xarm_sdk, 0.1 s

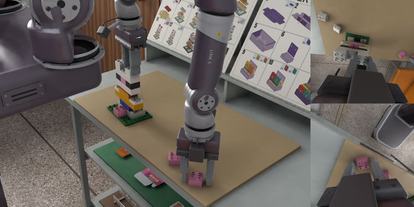R 292 -312 29, 0 0 -100, -64 77 0, 48. L 347 28 179, 2 0 -100, -11 -99 0, 30. Base. Camera -222 -811 639, 53 68 -50, 79 -62 -1
right.set_servo_cartesian([291.6, -311.7, 28.6, -180.0, 0.0, -140.2])
right.set_gripper_position(438)
left.set_servo_cartesian([347.4, 27.6, 178.7, 179.9, -0.9, -6.4])
left.set_gripper_position(275)
base.move(0.0, 0.0, 0.0)

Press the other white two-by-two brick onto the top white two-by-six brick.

right.set_servo_cartesian([291.5, -311.6, 28.5, -180.1, 0.0, -140.2])
right.set_gripper_position(84)
left.set_servo_cartesian([347.7, 27.5, 177.0, 179.9, -0.8, -6.4])
left.set_gripper_position(438)
base.move(-0.1, 0.1, 0.0)
